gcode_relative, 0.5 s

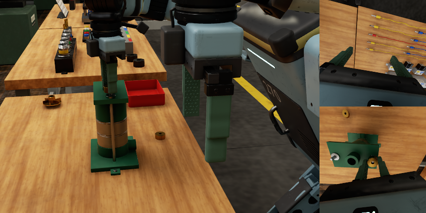R 522 -44 214, 0 1 -100, -31 95 1, 29. L 419 458 327, 0 0 -100, 0 100 0, 110. Base. Camera 520 867 516, -12 -92 -37, -99 13 -1

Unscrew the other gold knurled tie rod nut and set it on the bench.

T1 G91 G1 X0.2 Y0.2 Z0.4 A0.1 B-0.1 C13.6 S22.5
